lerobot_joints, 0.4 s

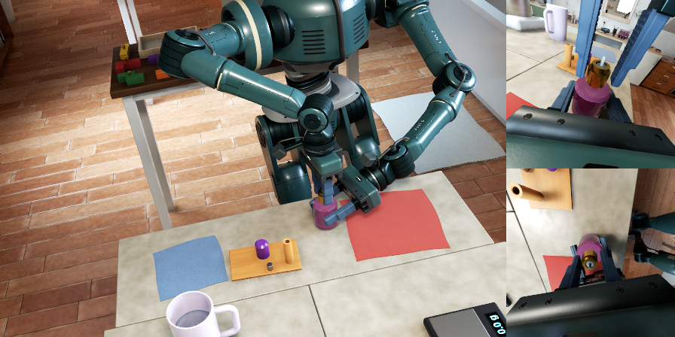R joints -62 138 50 103 -73 67 -38, 464 -225 87, 1 1 -100, -100 4 -1, 35. L joints 58 3 -82 67 -51 25 -75, 466 -232 38, 3 -97 -26, -100 -3 1, 54. Torso joints 431. Base. Camera 1345 -633 904, -77 23 -60, 37 92 -13
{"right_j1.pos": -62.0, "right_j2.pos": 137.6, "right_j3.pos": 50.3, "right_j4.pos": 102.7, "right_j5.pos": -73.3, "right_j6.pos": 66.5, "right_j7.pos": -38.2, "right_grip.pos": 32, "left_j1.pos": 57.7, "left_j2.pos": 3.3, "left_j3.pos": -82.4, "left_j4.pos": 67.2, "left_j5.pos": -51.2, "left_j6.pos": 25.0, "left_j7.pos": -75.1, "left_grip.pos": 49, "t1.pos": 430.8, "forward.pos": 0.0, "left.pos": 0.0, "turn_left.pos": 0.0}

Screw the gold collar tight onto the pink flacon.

{"right_j1.pos": -62.1, "right_j2.pos": 137.7, "right_j3.pos": 50.4, "right_j4.pos": 102.5, "right_j5.pos": -73.1, "right_j6.pos": 66.7, "right_j7.pos": -39.8, "right_grip.pos": 0, "left_j1.pos": 57.8, "left_j2.pos": 3.3, "left_j3.pos": -82.5, "left_j4.pos": 67.2, "left_j5.pos": -51.2, "left_j6.pos": 25.0, "left_j7.pos": -75.1, "left_grip.pos": 40, "t1.pos": 430.8, "forward.pos": 0.0, "left.pos": 0.3, "turn_left.pos": 0.0}
